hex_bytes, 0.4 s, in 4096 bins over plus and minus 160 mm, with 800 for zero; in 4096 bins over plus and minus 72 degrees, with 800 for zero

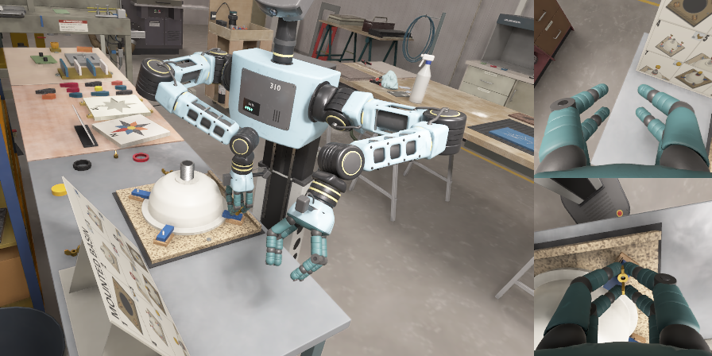R -3 650 924, 0 100 0, 42 0 -91, 0, tips 18 -8 131, 19 7 131, -19 8 131, -19 -7 131. L 101 481 518, -36 79 -50, -81 0 59, 38, tips 18 27 131, 19 -27 131, -19 -27 131, -19 27 130. Base. Camera 712, 7 50 86, 99 -13 0

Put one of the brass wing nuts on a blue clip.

7F980A8037FB809CB9FFF800800800800800800800800800800800800800800800800800800AA2800800800800800800800800800800800800800800800
